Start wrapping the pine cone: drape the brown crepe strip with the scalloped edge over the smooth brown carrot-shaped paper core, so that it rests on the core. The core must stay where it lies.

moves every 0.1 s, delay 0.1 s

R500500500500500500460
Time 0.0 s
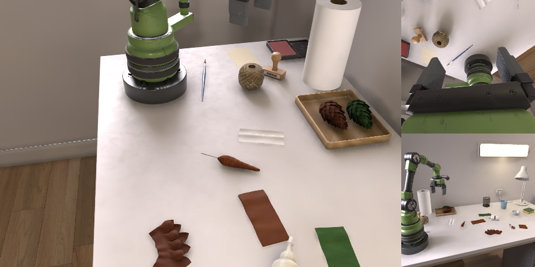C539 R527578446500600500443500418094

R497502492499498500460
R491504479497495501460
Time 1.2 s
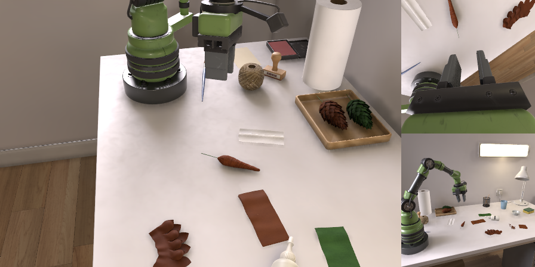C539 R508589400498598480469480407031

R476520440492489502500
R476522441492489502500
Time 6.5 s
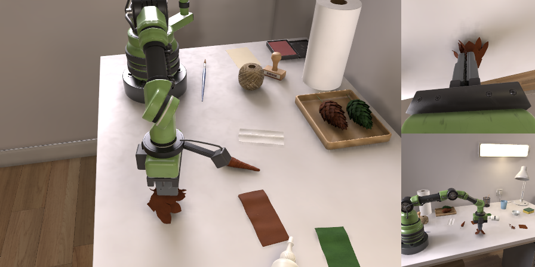C539 R485631374500600500494500400002

R539477532501510500500
R543487536501509500500
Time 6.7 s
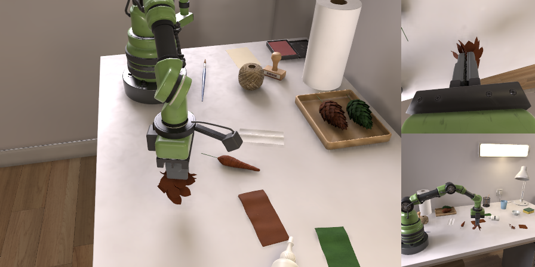C539 R491625378500600500488500401002

R545495537500509500500
R545500537500510499500
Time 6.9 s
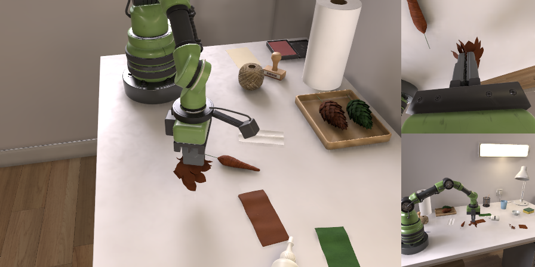C539 R501623386499600500481500402002

R544504536501510499500
R540507533501510499500
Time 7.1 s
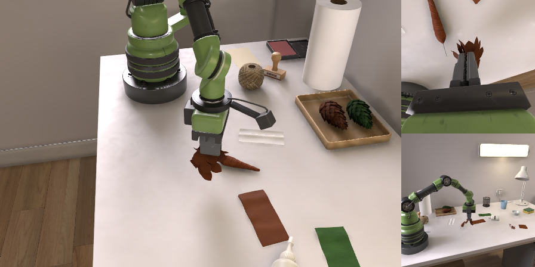C539 R509624393500600500475500403002

R532511526500509500500
R523513518500508500500
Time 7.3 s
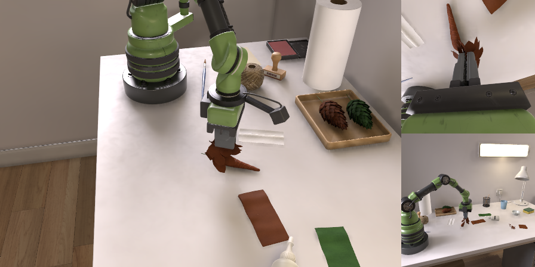C539 R514625397500600500471500404002

R512510510
hold
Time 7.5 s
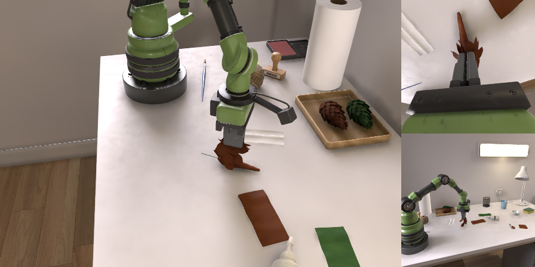C539 R517627400499600500466500406002

R501501501
hold
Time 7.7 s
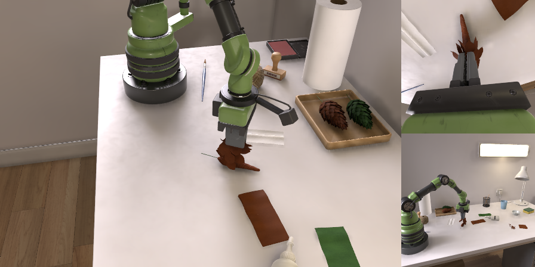C539 R518628400500600500465500406002

hold
hold
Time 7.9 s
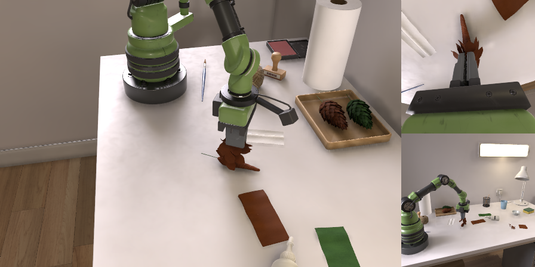C539 R518628400500600500466500406002

hold
hold
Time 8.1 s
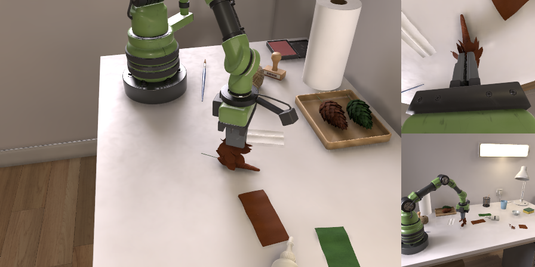C539 R518628400500600500466500406002

R501512501
R501523501
R501526501
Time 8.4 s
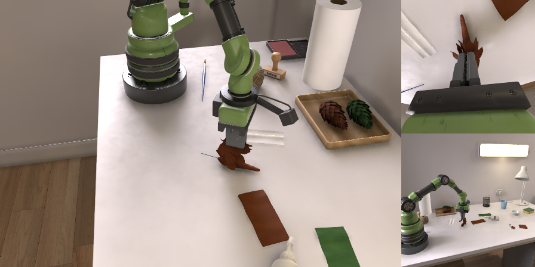C539 R518629400500600500466500406002

R500520501500500499500
R500512501
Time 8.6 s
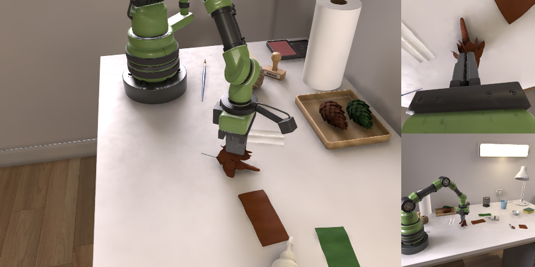C539 R518634401500600500465500406002

hold
hold
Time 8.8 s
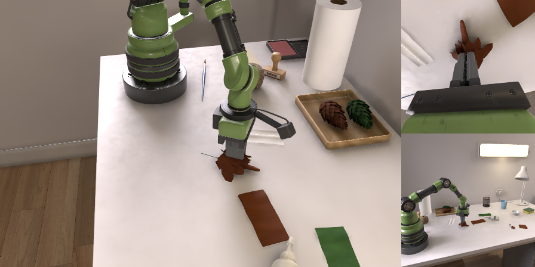C539 R518636401500600500466500406002

R500500500
hold
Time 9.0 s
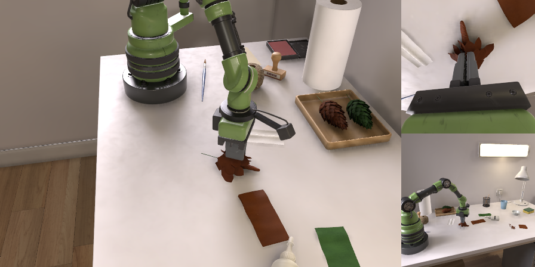C539 R518637401500600500466500406002

hold
R500499500500500500540
R500498500500500500540
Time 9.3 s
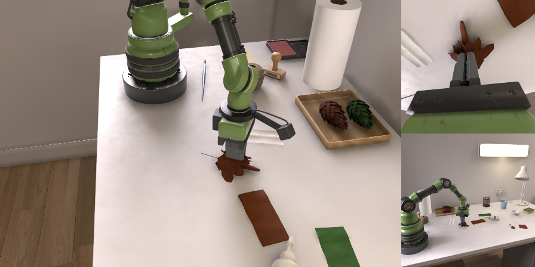C539 R518637401500600500466500406004

R500497500500500500540
R500493500500500500540
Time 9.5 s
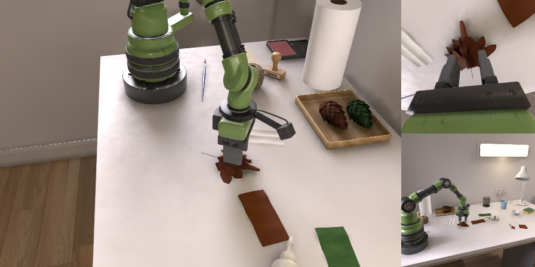C539 R518636401500600500466500406055

R500483500500500500539
R500470500
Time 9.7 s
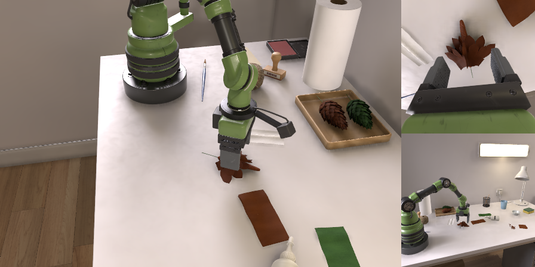C539 R518634401500600500465500406094

R500456500
R500448500
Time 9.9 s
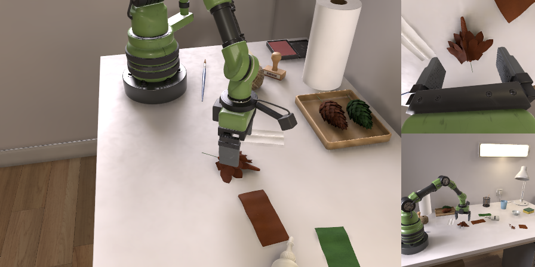C539 R518627401501600500466500406094

R500452500
R500462500
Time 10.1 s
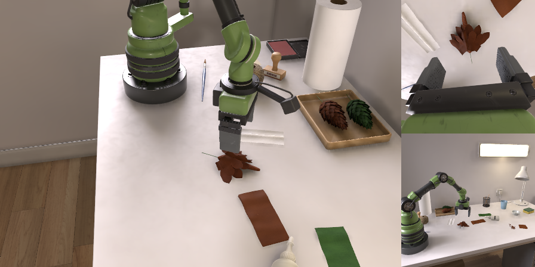C539 R518619401501600500466500406094

R500478500
R500490500
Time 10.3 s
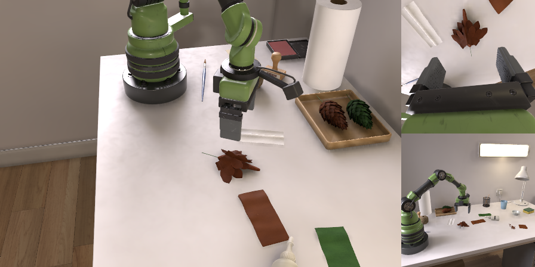C539 R518612401501600500466500406094

hold
hold
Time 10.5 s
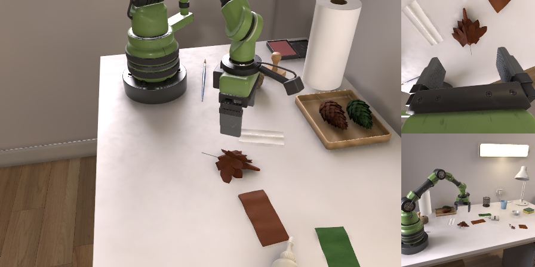C539 R518612401500600500466500406094

hold
hold
